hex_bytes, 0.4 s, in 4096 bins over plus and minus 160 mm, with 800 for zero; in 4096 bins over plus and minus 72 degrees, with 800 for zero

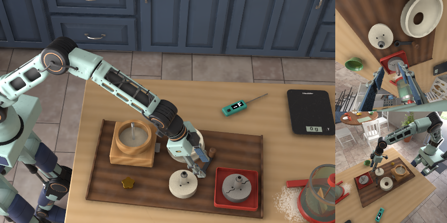R 148 1474 857, 47 88 -10, 24 -2 97, 50. Camera 2551, 2 81 59, 100 -2 0

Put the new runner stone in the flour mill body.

AA979979F80A85580DA3E
